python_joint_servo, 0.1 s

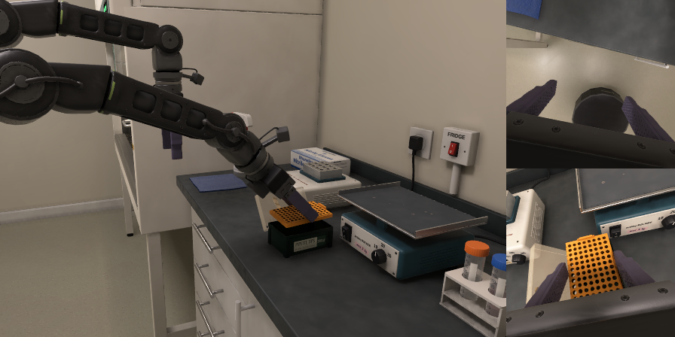R joints -33 67 -35 56 7 24 13, 822 -13 92, 69 7 -72, 5 -100 -5, 77. L joints -22 35 -31 68 -3 80 -3, 591 246 188, 0 0 -100, 0 -100 0, 110. Torso joints 595. Camera 416 -726 412, 36 89 -27, 93 -38 0
right.servo_j([-0.571, 1.167, -0.611, 0.971, 0.119, 0.424, 0.232])
right.gripper.move(0.077)
left.servo_j([-0.392, 0.607, -0.548, 1.189, -0.048, 1.391, -0.060])
left.gripper.move(0.110)
torso.move(0.595)

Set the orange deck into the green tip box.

right.servo_j([-0.563, 1.168, -0.603, 0.989, 0.120, 0.399, 0.225])
right.gripper.move(0.074)
